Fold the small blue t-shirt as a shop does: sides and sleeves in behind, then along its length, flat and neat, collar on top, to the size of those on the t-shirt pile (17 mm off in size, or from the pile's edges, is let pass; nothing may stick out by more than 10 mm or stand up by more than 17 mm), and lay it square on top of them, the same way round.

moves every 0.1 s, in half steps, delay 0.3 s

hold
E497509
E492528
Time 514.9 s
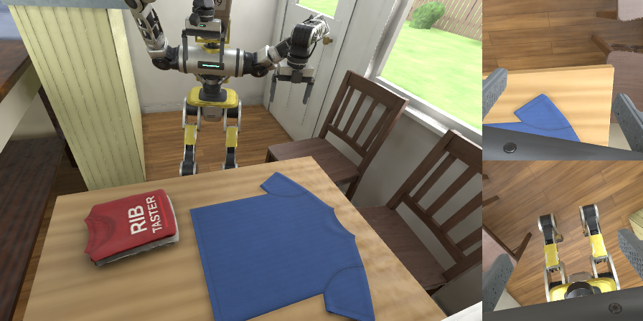C539 R473575477500600500400500498110e411534511 L550598458500600500600500503110e578550524

E486546
E486549
E490534
hold
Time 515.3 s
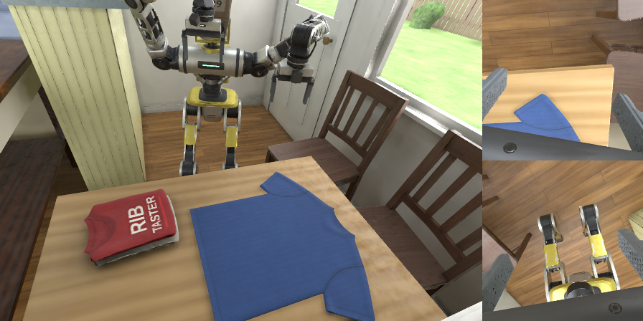C539 R473575477500600500400500497110e411534511 L550598458500600500600500503110e578550524

hold
hold
hold
hold
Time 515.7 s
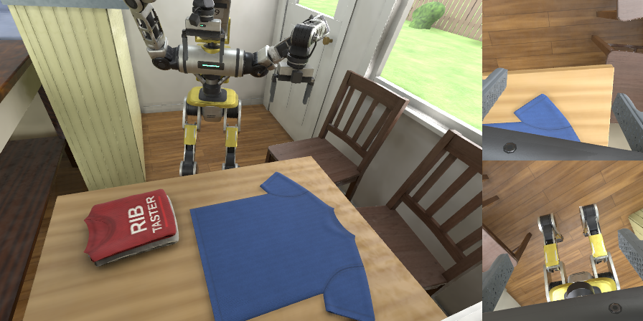C539 R473575477500600500400500497110e411534511 L550598458500600500600500503110e578550524

hold
B502500500
B511500497
B525500494
B540500491
B551499488
B557499486
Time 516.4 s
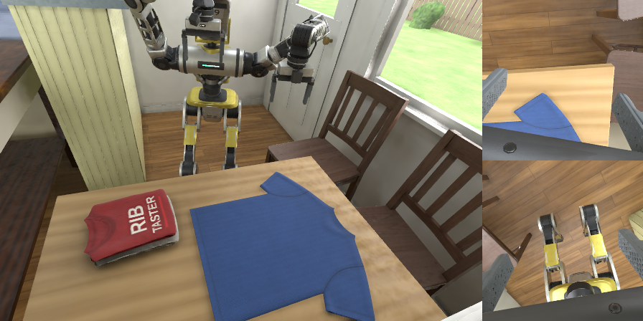C539 R473575476500600500400500498110e411534510 L550598456500600500600500502110e578550522

B557499486
B553500487
B544500489
B532500493
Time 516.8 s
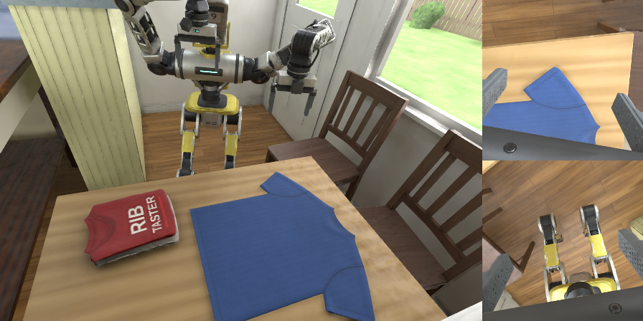C539 R470575455500600500400500501110e409534492 L546598433500600500600500499110e577550498

B516499496
B505500504
B505500518
B511501535
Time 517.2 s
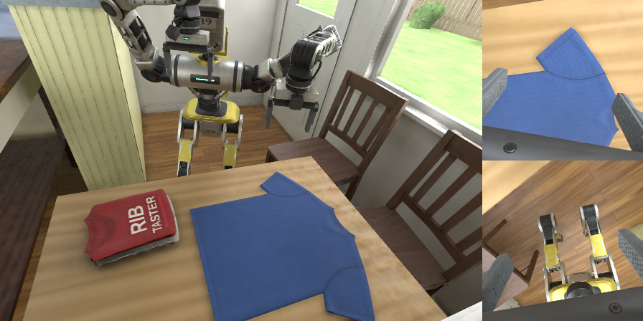C539 R466575435500600500400500504110e407534474 L543598411500600500600500496110e575550475

R502502496 L502502498 B518501549
B523501560
R502500500 L502500500 B526501567
L502502500 B526501568
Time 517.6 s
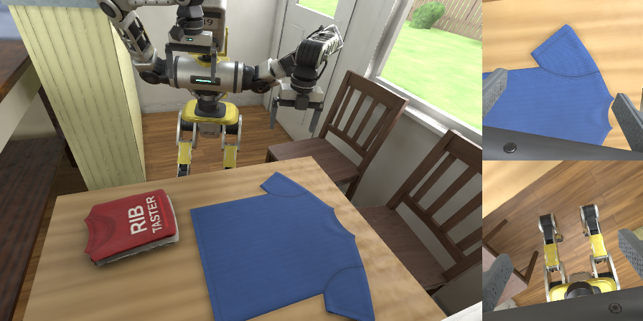C539 R471575433500600500400500499110e409534468 L548598412500600500600500501110e577550477

B524501564
B520501556
B516501543
L498498499 B510501527
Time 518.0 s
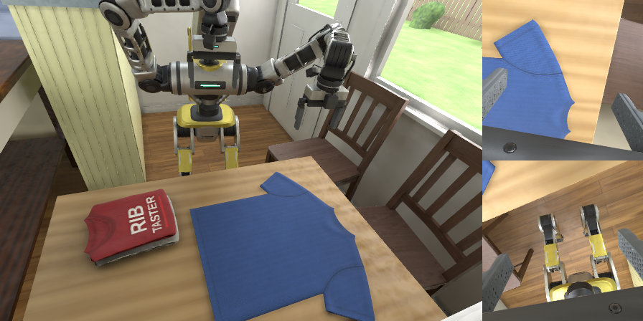C539 R488575423500600500402500480110e421534446 L568598418500600500598500520110e584550488

B504500511
R497500501 L496498498
L498500499
hold
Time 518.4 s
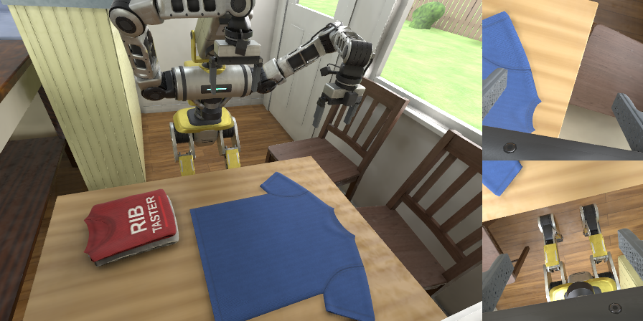C539 R501575419500600500405500467110e432534433 L581598424500600500594500533110e588550496

hold
L500500500
hold
hold
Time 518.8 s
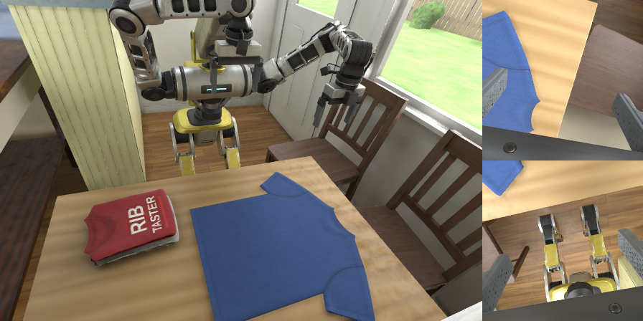C539 R501575419500600500406500467110e432534433 L581598424500600500594500533110e588550496

R500498500
R500492500e500492500 L500492500e500492500
R500478500e500478500 L500478500e500478500
R500464500e500464500 L500462500e500464500
R500452500e502458501 L500450500e498456499
R500448500e502456501 L500448500e498454499
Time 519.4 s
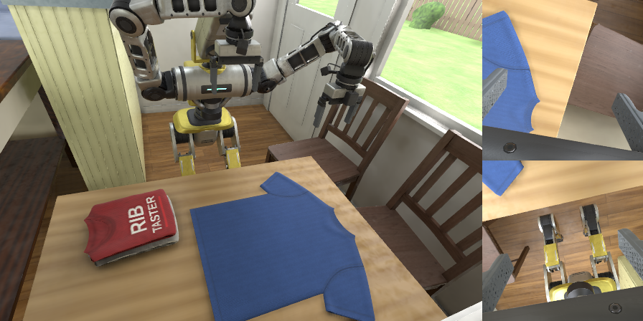C539 R501575419500600500406500467110e432534433 L581598424500600500594500533110e588549496

R500452500e502456501 L500452500e498456499
R500458500e500458500 L500458500e500458500
R500458500e500458500 L500458500e500458500
R500460500e500458500 L500460500e500458500
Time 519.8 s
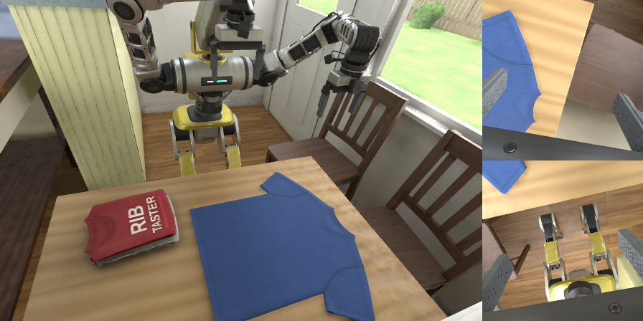C539 R501565419500600500406500467110e432525433 L581588424500600500594500533110e587541496

R500460500e500458500 L500460500e500458500
R500458500e500458500 L500460500e500458500
R500458500e500458500 L500458500e500458500
R500464500e498458499 L500462500e502460501
